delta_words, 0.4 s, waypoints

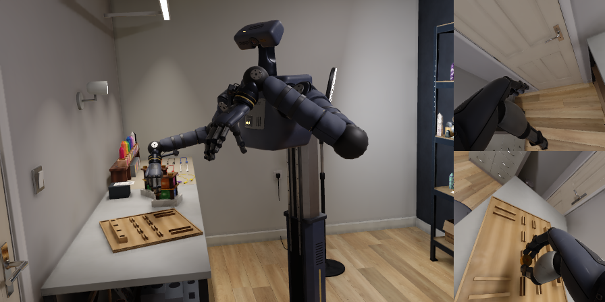R -351 485 1942, 0 100 -3, 3 -3 -100, 18, tips 14 31 124, 23 63 125, 6 64 125, -10 43 56, -22 42 51. L -14 189 1163, 0 100 0, 84 0 54, 96, tips 15 12 123, 21 -106 124, 4 -106 125, -13 -107 122, -28 -104 102. Base. Camera 625, -1 16 99, 100 6 0

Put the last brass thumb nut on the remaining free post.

R right 14 up 40 away 121 cw 28 close 15t501510497i499496499m500495498r500499500l500500500 L right 0 tipaway 0 B500500500
